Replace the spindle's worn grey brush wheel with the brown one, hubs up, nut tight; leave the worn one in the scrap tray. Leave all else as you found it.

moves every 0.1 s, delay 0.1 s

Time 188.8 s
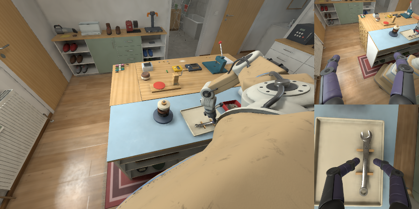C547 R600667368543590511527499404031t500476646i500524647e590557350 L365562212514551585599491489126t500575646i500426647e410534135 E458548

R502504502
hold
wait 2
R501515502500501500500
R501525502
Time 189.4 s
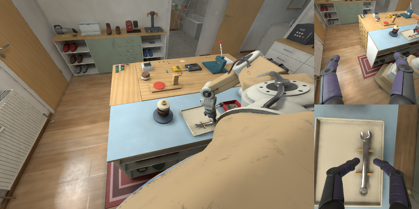C547 R600667368543590511527499404031t500476646i500524647e590558350 L365562212514551585599491489126t500575646i500426647e410534135 E458548

R501526502500501500500
R501523503
R501520503
R501519502
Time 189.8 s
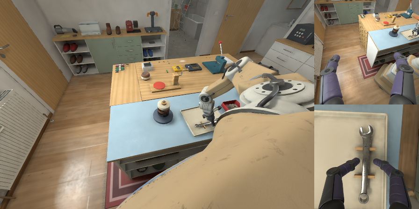C547 R600677368542590511526500404031t500476646i500524647e585565350 L365562212514551585599491489126t500575646i500426647e410534135 E458548

hold
R501507502
R502504502500501500500
hold
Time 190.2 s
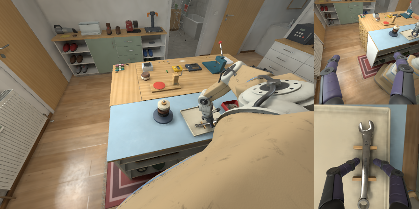C547 R600679368542590511526500403031t500476646i500524647e584567350 L365562212514551585599491489126t500575646i500426647e410534135 E458548

Rt500504500i500495500
R501504503500500500500
Rt500504500i500495500
Rt500504500i500495500
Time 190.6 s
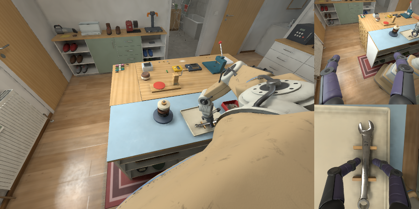C547 R600679368542590512526500403023t500480646i500519647e584566350 L365562212514551585599491489126t500575646i500426647e410534135 E458548

Rt500504500i500495500
Rt500504500i500495500
Rt500499500i500495500
Rt500501500i500498499
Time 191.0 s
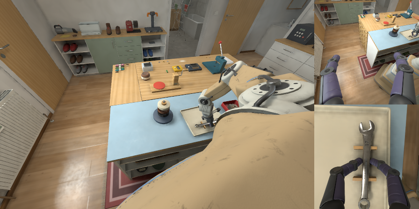C547 R600679368542590512526500403016t500482646i500515647e584566350 L365562212514551585599491489126t500575646i500426647e410534135 E458548

Rt500506498i500491496
Rt500512496i500485493
Rt500515494i500481491
hold
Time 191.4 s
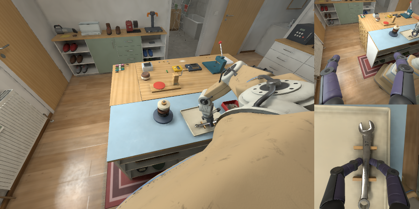C547 R600679368542590512526501403012t500484646i500513646e584566350 L365562212514551585599491489126t500575646i500426647e410534135 E458548

R501502502i500480491
R501495502
R501487503
R501484503
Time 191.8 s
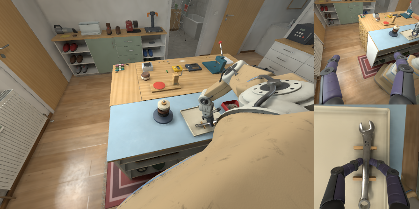C547 R600675368542590512526501403012t500484645i500513646e586564350 L365562212514551585599491489126t500575646i500426647e410534134 E458548

R500482503
R496484505499498500500
R492486507499495500500
R484486511500490500500
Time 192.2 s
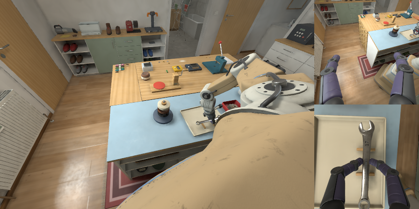C547 R599668368541590513528501404012t500484646i500513646e590558350 L365562212514551585599491489126t500575646i500426647e409534135 E458548

R477486514500485499500
R472485516499482499500
R470484517499481500500
R469484515499481500500
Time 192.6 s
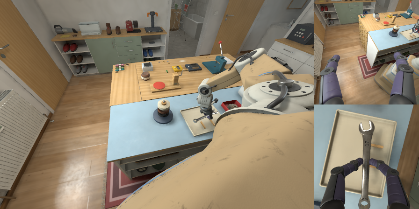C547 R588660374538590522549500413012t500484646i500513646e591554350 L365562212514551585599491489126t500575646i500426647e410534135 E458548

R468484513499481499500
R467482512500481499500
R466482510500481500500
R466482506499480500500e494488505
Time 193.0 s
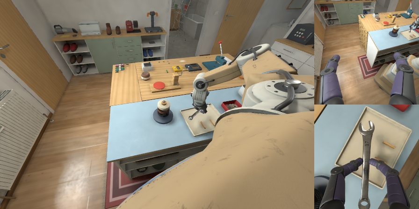C547 R573650379530590533574500432012t500484646i500513646e590551351 L365562212514551585599491489126t500575646i500426647e410534134 E458548

R466483504499480500500
R468483502499481500500
R468483499499481500500 L502502504
R466483496499480500500
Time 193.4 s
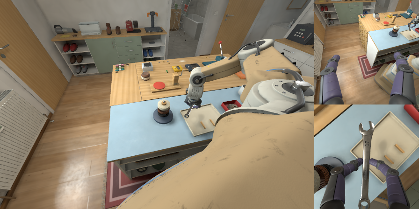C547 R560642379520590539588500453012t500484646i500513646e589547352 L365562212514551585599491489126t500575646i500426647e410534134 E458548

R466486494499480500500
R466493491499481500500
R465499488499481499500
R466504485499480499500
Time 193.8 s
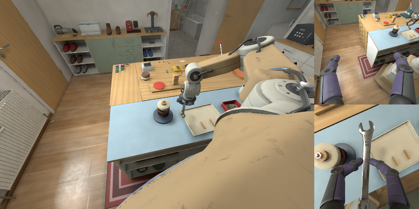C547 R543636375508590544599500483012t500484646i500513646e585547354 L365562212513551585599491490126t500575646i500426647e410534135 E458548

R466506483499479500500
R469508481499480500500
R473508482499481499500e461501512
R478507486499484499500
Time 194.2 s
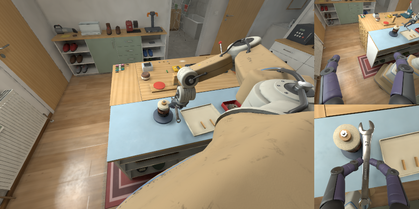C547 R529637366496589544599499512012t500484646i500513646e578548357 L365562212513551585599491490126t500575646i500426647e410534134 E458548

R485506492499488499500
R493506497
hold
hold
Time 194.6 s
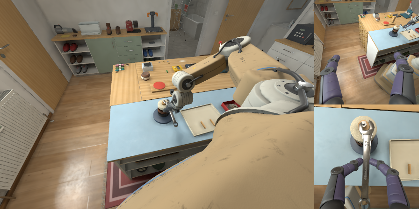C547 R525637363492589544598499520012t500484646i500513646e574548358 L365562212514551585599491489126t500575646i500426647e410534134 E458548

hold
R502510503498497500500
R501514503
R502516503
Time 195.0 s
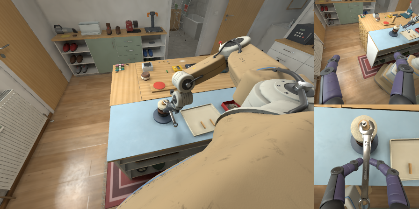C547 R525638362491590543598500520012t500484646i500513646e576549358 L365562212514551585599491489126t500575646i500426647e410534134 E458548

R502517503499498499500
R502517503
R502516502498499499500
Rt500514494i500481492
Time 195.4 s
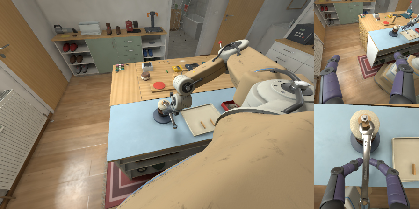C547 R524643362491590543598500521012t500484646i500513646e575552357 L365562212514551585599491489126t500575646i500426647e410534134 E458548

R503507503
hold
hold
hold
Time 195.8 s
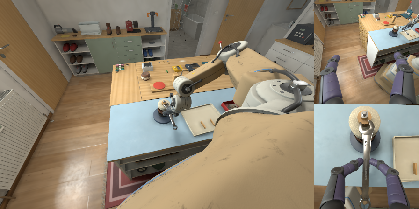C547 R525643362491590542598501520012t500485645i500514646e575552357 L365562212513551585599491489126t500575646i500426647e410534134 E458548

hold
hold
R502505503
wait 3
R501506505500498499500
R500506507
R500506508500499499500
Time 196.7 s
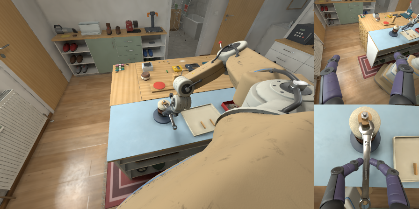C547 R524644363491590543598500520012t500485645i500514646e575552357 L365562212513551585599491489126t500575646i500426647e410534135 E458548

R500505508
R500505508
R500505508500499499500
R500505508
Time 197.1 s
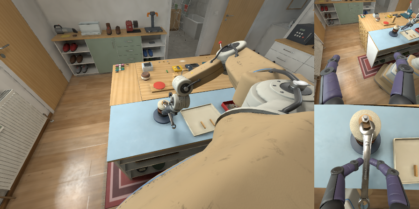C547 R523643364491590543598500520012t500485645i500514646e574552358 L365562212514551585599491489126t500575646i500426647e410534134 E458548

R499505508
R499506508499500500500
R499505508
R500505507
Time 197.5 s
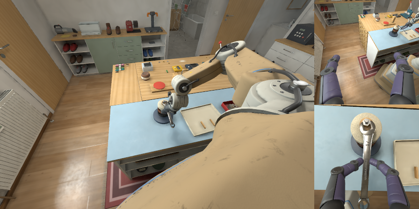C547 R522644366491590543598500520012t500485645i500514646e573552358 L365562212513551585599491489126t500575646i500426647e410534135 E458548

hold
hold
hold
hold
R500505503499502499500
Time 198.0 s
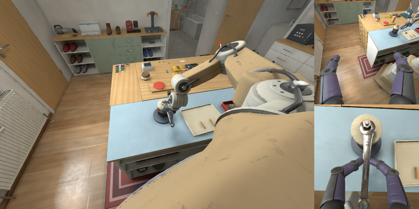C547 R522644367491590543598500520012t500485645i500514646e573552358 L365562212514551585599491489126t500575646i500426647e410534135 E458548

R498505503499504499500
R495505502499506499500
R494504502499507500500
R493504503500508500500
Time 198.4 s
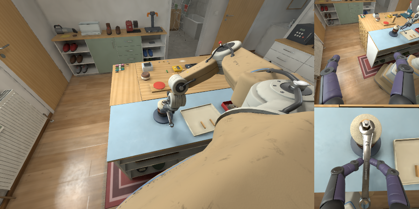C547 R520644366495590544599500512012t500485645i500514647e567552359 L365562212513551585599491490126t500575646i500426647e410534134 E458548

R493504503500508500500e457499503
R493504503500507500500e457495503
R494503503499507500500e459494501
R494503503499507500500e462495501
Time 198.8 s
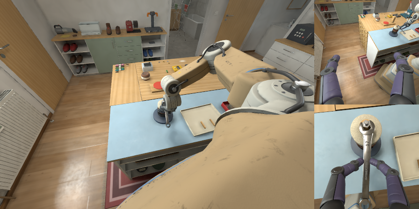C547 R518644366499590544600500501012t500486645i500514647e559551360 L365562212513551585599491490126t500575646i500426647e410534135 E458548

R494504503499507500500e463496500
R493504504499506500500e463494499
R493503504499506500500t500511495i500479490e463494497
R493502504500506500500e464495497
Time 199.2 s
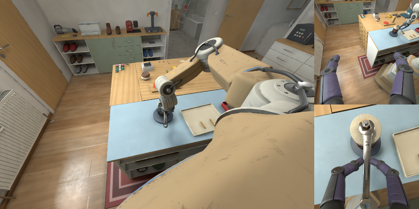C547 R516644366504590544600500492012t500486645i500515647e552550360 L365562212513551585599491489126t500575646i500426647e410534135 E458548

R494503504500506500500e466495497
R494503504499505500500e468494496
R494502504499505501500e470494495
R494502504500504501500e471495495
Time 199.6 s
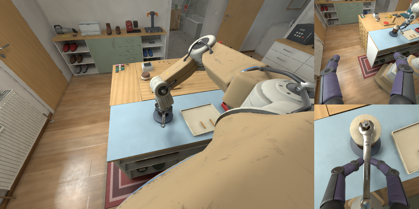C547 R514644366507590543599500484012t500486645i500515647e547548360 L365562212513551585599491490126t500575646i500426647e410534135 E458548

R494502504500504500500e472496496
R494502504499504500500
R494503504499504501500
R495503504500503501500
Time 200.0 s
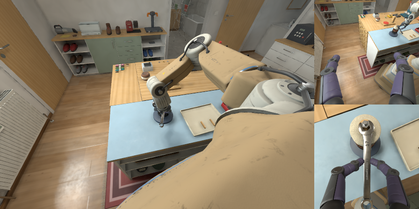C547 R513643367510590543598500479012t500486645i500515647e544548360 L365562212513551585599491490126t500575646i500426647e410534135 E458548

R496503504500502500500
hold
hold
hold
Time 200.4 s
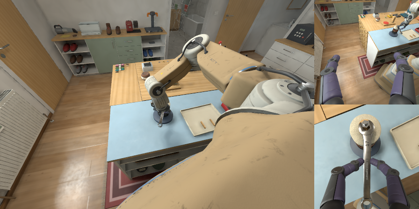C547 R512644367511590543597499477012t500486645i500515647e543548360 L365562212513551585599491489126t500575646i500426647e410534135 E458548

hold
R497502504500500501500
R497502504500501501500
hold
R496503504500501501500
R496503504500502501500
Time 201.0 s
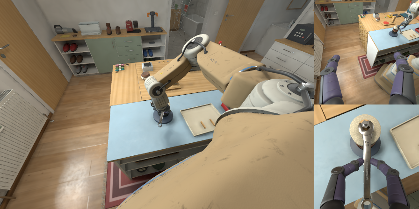C547 R512644367511590543597500476012t500486645i500515647e542548360 L365562212513551585599491489126t500575646i500426647e410534135 E458548

R496502504
R496502504499501501500
R496502504499501501500
Rt500510496i500477489
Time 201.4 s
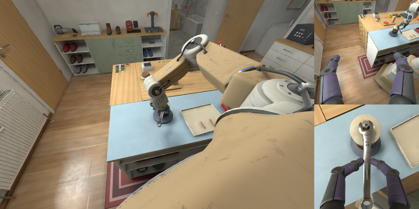C547 R512643367511590543596500474012t500486645i500515647e542548359 L365562212513551585599491489126t500575646i500426647e410534135 E458548

R496502504500502500500
hold
R496503504
R496503504500501501500e479495495
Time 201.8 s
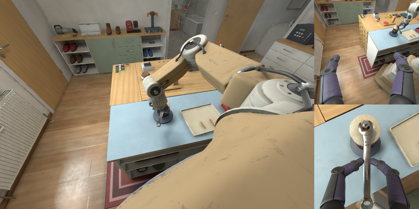C547 R511643367512590543596500472012t500486645i500515647e541548359 L365562212513551585599491489126t500575646i500426647e410534135 E458548

R496502504500502501500e479493496
Re478492495
R500503503500500500500e484499496 L502502505
hold
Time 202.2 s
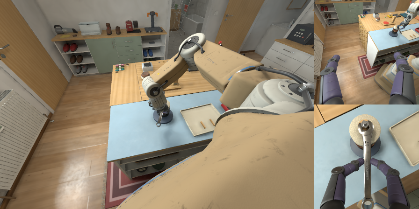C547 R512644367513589543596500471012t500486645i500515647e539547359 L365562213513551585599491490126t500575646i500426647e410534135 E458548

hold
hold
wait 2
R500502503499500501500
R500502503499499501500
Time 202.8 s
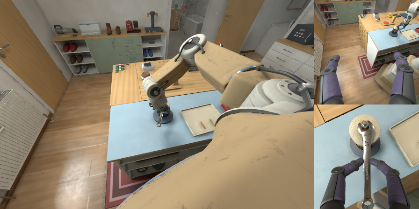C547 R512644367513589543596500471012t500486645i500515647e541547359 L365562212513551585599491489126t500575646i500426647e410534135 E458548

R500503500
R501503497499499500500
R500503494
R500502491e474495493
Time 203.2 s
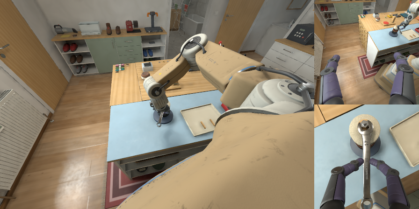C547 R512643365511590543596501472012t500485645i500514646e541547359 L365562212514551585599491489126t500575646i500426647e410534134 E458548

R500500489e471491493
R500496491e472490492
R501489494e474483493
R504483499e476477494
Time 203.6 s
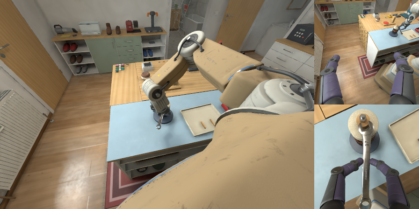C547 R512640361511590543596501473012t500485646i500513646e538543359 L365562212513551585599491490126t500575646i500426647e411534135 E458548

R515485506499504499500e487478496
R527491512499509499500e498486499
R538498516499513500500e511491502
R544501519499515500500
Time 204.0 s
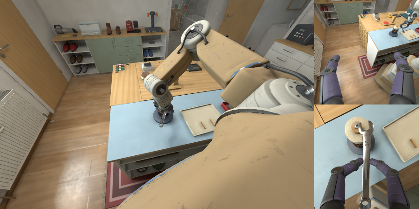C547 R523635363516590541593501462012t500485646i500513646e545537360 L366562212514551585599491489126t500575646i500426647e411534134 E458548

R547503519499516500500
R548505517499517499500
R547510514499517499500
R546517512499516500500
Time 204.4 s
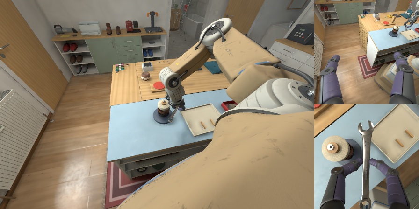C547 R543636369526590536581500442012t500485646i500513646e562538360 L365562212514551585599491489126t500575646i500426647e410534134 E458548

R543523510500515500500
R543527508500516500500e520516497
R542529506499516500500e522521494
R544531504499516500500e526522492
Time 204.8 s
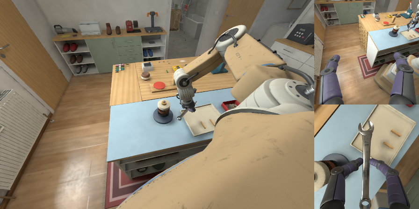C547 R561646371533590529566500425012t500484646i500513646e575546358 L365562212514551585599491489126t500575646i500426647e410534134 E458548

R544530502499516500500e525520490
R543528501500516500500e522515490
R544529500500516500500e522513489
R543529498500515500500
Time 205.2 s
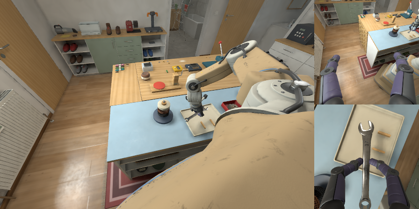C547 R577656371538590522550500413012t500484646i500513646e585553353 L365562212514551585599491489126t500575646i500426647e410534134 E458548

R545529496499516500500
R542528495499515500500
R537528496500513500500
R527526498500510500500
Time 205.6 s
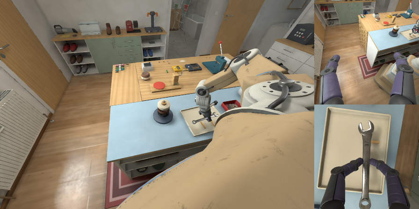C547 R596668368542590512528500404012t500484646i500513646e588558351 L365562212514551585599491489126t500575646i500426647e409534135 E458548

R515525499
R506524501
R501520502
R501516502
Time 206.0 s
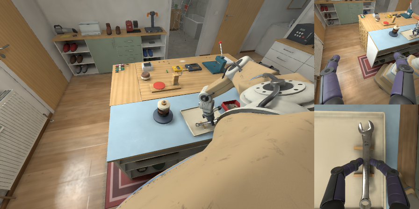C547 R599675367542590510524499403012t500484646i500513646e585564351 L365562212514551585599491489126t500575646i500426647e409534135 E458548

R502513502
R502511502
R501508503
hold
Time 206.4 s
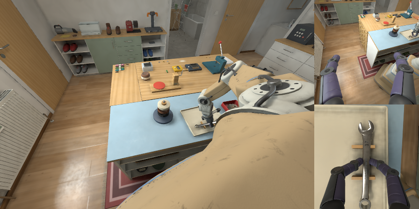C547 R600679367542590510524500403012t500484646i500513646e583567350 L365562212514551585599491489126t500575646i500426647e410534135 E458548

hold
hold
R501504503
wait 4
R501504503
hold
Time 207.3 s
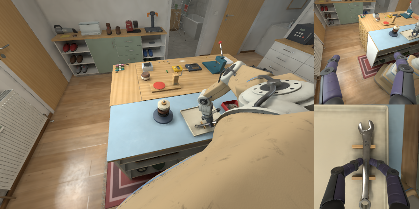C547 R600679367542590510524500403012t500484646i500513646e583567350 L365562212514551585599491489126t500575646i500426647e410534135 E458548

Rt500513495i500480491
Rt500509496i500486494
R501505502500501500500t500503499i500496499
R501506502t500499500i500501500
Rt500497500i500503500
Rt500495500i500506500
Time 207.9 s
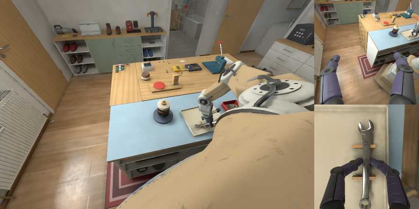C547 R600679367542590510523500403017t500482646i500516646e583567350 L365562212514551585599491489126t500575646i500426647e410534135 E458548

Rt500482500i500519500
R502502502t500485500i500517500
R501491502t500491500i500511500
R501480502
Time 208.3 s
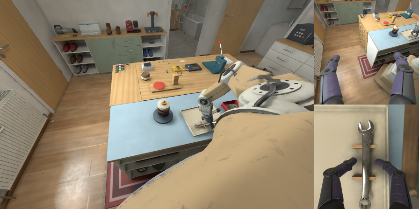C547 R600677367542590510523500403049t500466646i500532646e584565350 L365562212514551585599491489126t500575646i500426647e410534134 E458548

R501474503500500500500
R501473502500498499500
R501476502501493495500
R501480502501488492500
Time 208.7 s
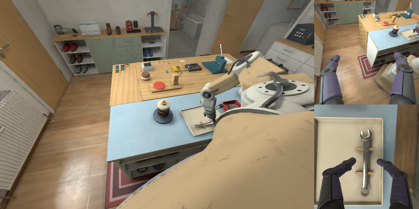C547 R600665367544589513528501404049t500466646i500532646e592556349 L365562212513551585599491489126t500575646i500426647e409534135 E458548

R501482502502485491500
R501482501503485491500
R502482501504485491500
R503483502504485491500
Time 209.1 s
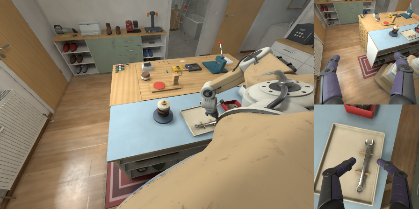C547 R600654367550581529550500414049t500466646i500532646e595553348 L365562212514551585599491489126t500575646i500426647e410534135 E458548

R503486502504487492500
R503491502503490494500
R504497503
R504502503
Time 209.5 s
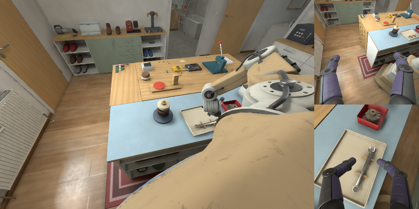C547 R600649367551577539560500420049t500466646i500532646e596552347 L365562212514551585599491489126t500575646i500426647e410534135 E458548

hold
hold
hold
R504505502500500500500
R505505502
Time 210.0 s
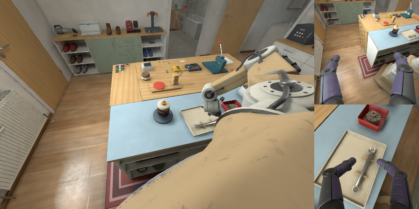C547 R600649367551577539560500420049t500466646i500532646e596552347 L365562212514551585599491489126t500575646i500426647e409534135 E458548

hold
R504505502
hold
hold
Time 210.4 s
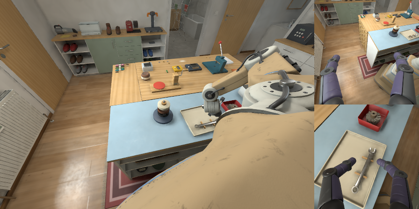C547 R600649367551577539561500420049t500466646i500532646e597552347 L365562212513551585599491489126t500575646i500426647e409534135 E458548

hold
hold
hold
hold
